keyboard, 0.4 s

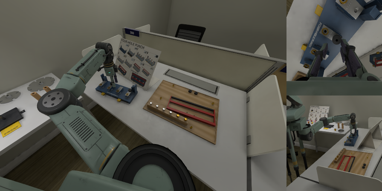R -218 469 551, 0 100 1, -13 -1 99, 38. Base. Head 12 48. Camera 543, 0 74 67, 100 0 0

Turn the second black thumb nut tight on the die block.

> a44 r1 s5
